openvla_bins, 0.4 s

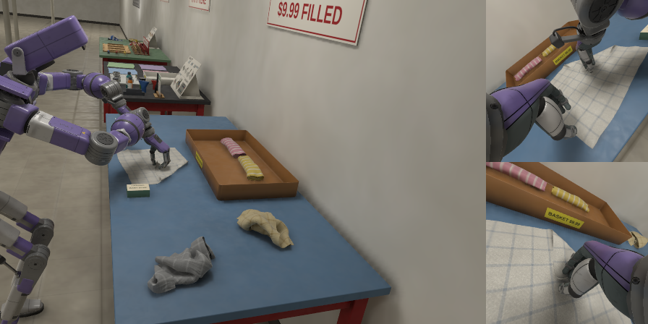R -370 7 1676, -22 88 42, 97 26 -2, 20, tips 15 30 125, 21 65 126, 4 65 126, -12 64 122. L -526 -118 1763, -20 94 28, -98 -19 -9, 35, tips 15 -22 124, 21 -71 126, 4 -71 125, -13 -72 122. Base. Camera 694, 12 -92 -37

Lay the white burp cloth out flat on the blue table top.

126 127 127 128 128 128 8 128 133 128 128 120 128 128 122 128 128 122 128 128 128 128 128 128 128 93 128 128 128 128 128 128 128 128 128 128 128 128 128 128 128
